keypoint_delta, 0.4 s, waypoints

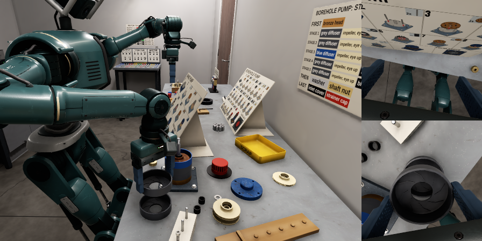R -61 358 479, -1 100 0, -73 -1 -68, 87. L -32 176 948, 0 100 0, 1 0 -100, 110. Base. Camera 457, 1 37 93, 100 -1 0

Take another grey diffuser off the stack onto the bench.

R498530498498500496505500502 L500500500 B500500500
